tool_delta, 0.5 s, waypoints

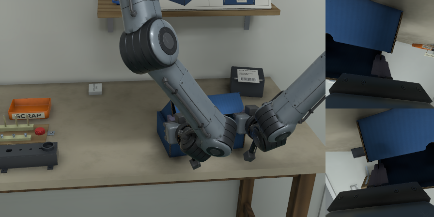R 237 639 1184, -22 21 95, -98 -4 -22, 2. L 40 639 1133, -28 21 94, -96 4 -29, 2. Base. Camera 746, 1 47 88, 100 -2 0

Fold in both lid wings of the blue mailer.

R500501500500500500498 L500500498500500500514 B500500500
